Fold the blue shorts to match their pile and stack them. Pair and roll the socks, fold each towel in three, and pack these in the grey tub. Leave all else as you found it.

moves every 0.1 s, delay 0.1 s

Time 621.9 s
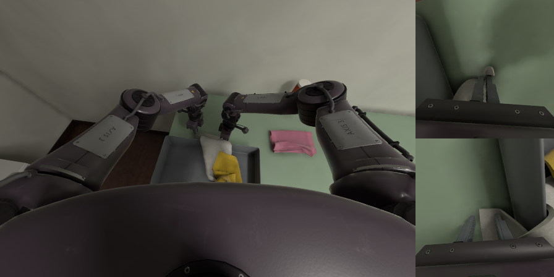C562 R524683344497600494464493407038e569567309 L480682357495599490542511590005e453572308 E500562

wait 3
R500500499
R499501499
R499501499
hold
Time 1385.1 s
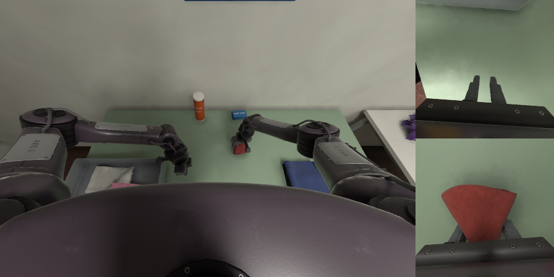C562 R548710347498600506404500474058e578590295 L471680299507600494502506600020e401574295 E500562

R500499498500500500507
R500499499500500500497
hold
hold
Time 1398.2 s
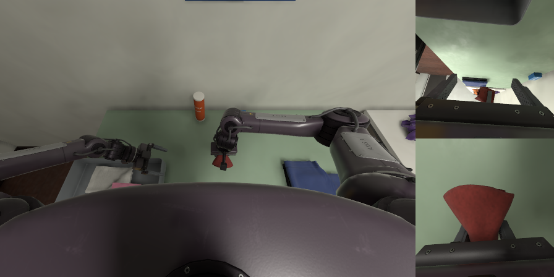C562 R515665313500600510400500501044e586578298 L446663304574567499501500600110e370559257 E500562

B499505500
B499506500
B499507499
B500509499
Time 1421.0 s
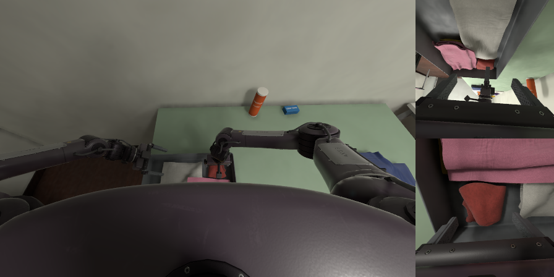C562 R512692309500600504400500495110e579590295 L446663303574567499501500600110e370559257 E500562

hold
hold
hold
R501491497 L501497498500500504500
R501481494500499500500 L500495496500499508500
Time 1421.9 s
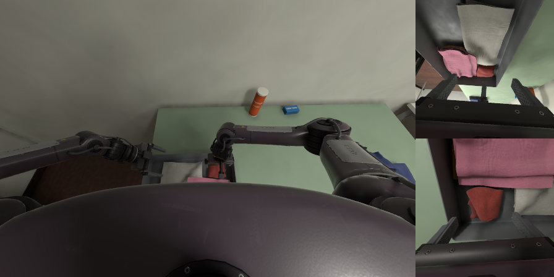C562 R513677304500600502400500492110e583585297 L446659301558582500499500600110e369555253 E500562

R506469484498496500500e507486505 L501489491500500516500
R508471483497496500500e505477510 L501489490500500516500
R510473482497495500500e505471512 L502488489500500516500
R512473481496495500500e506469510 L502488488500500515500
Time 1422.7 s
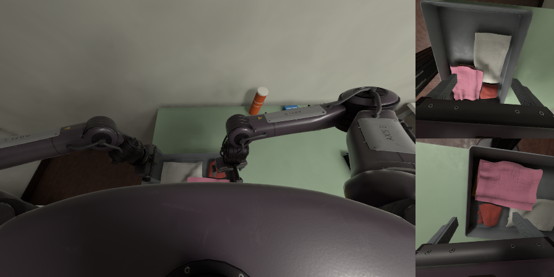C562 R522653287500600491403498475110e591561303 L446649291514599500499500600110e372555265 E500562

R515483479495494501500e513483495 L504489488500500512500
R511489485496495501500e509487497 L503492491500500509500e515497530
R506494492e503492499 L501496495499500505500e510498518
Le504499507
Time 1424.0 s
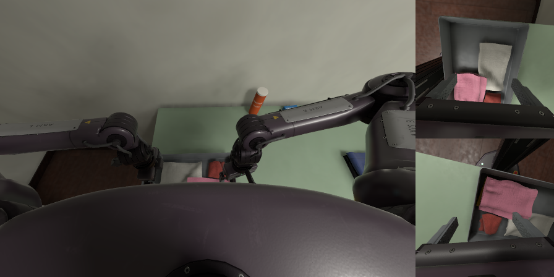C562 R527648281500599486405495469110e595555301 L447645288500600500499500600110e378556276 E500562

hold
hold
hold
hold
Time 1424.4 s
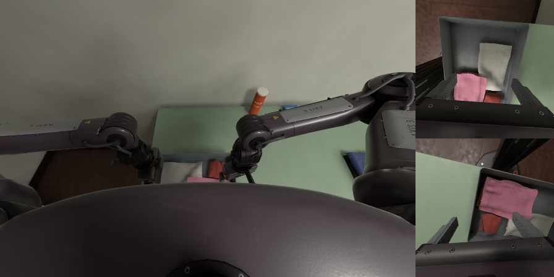C562 R527648281500599486405495469110e595555301 L447645288500600500499500600110e378556276 E500562

hold
hold
hold
hold
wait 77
done
